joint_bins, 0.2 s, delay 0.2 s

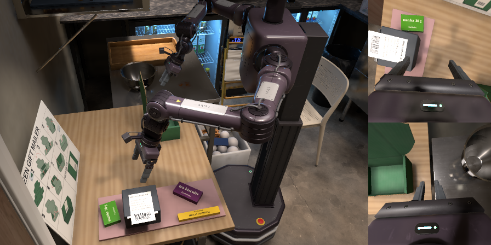R joints 91 52 -100 123 -62 -30 139, 492 -134 127, 50 13 -86, 26 -97 0, 24. L joints 91 72 -94 95 -72 -14 134, 539 427 129, 32 12 -94, 37 -93 1, 103. Torso joints 779. Base. Camera 395 1137 955, -1 -76 -65, -100 -1 3

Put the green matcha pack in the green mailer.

128 128 128 128 128 128 128 57 132 108 120 77 130 144 104 238 128 128 128 128
